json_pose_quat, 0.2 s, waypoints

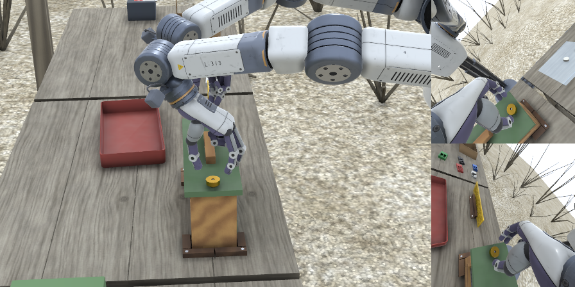R 607 -144 194, 0 0 -100, -65 -76 0, 44, tips 15 17 125, 24 76 126, 7 76 125, -10 40 66, -22 39 60. L 610 148 194, 0 0 -100, 97 -24 0, 44, tips 15 -17 124, 23 -76 125, 6 -76 126, -10 -40 66, -21 -40 59. Base. Camera 679 1349 850, -5 -89 -45, -100 7 -1
{"right": {"position": [0.607, -0.144, 0.194], "rotation": [0.002, 0.938, -0.348, -0.002], "gripper": 0.044, "thumb": [0.015, 0.017, 0.125], "index": [0.024, 0.076, 0.126], "middle": [0.007, 0.076, 0.125], "ring": [-0.010, 0.040, 0.066], "little": [-0.022, 0.039, 0.060]}, "left": {"position": [0.610, 0.148, 0.194], "rotation": [0.001, 0.786, 0.618, 0.000], "gripper": 0.044, "thumb": [0.015, -0.017, 0.124], "index": [0.023, -0.076, 0.125], "middle": [0.006, -0.076, 0.126], "ring": [-0.010, -0.040, 0.066], "little": [-0.021, -0.040, 0.059]}, "base": [0.000, 0.000, 0.000]}

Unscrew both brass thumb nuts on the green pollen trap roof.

{"right": {"position": [0.608, -0.144, 0.188], "middle": [0.007, 0.077, 0.125], "little": [-0.021, 0.039, 0.060]}, "left": {"position": [0.611, 0.148, 0.188], "index": [0.023, -0.076, 0.126], "ring": [-0.010, -0.040, 0.067]}}
